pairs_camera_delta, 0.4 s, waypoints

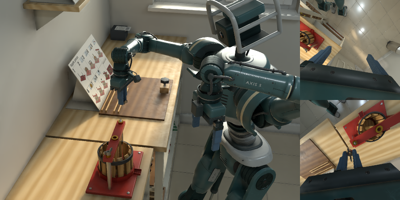R -116 2 1670, 0 85 52, -44 47 -77, 17. L 160 99 1142, -1 85 52, 36 49 -80, 110. Base. Camera 1158, 1 -85 -52

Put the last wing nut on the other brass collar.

R: position x=-8 y=+39 z=-2 rotation rx=+0.0 ry=-2.1 rz=-0.9 grip=-17 | L: position x=+0 y=+0 z=+0 rotation rx=+0.1 ry=+0.0 rz=+0.0 | base forward=+0 left=+0 turn_left=+0.0
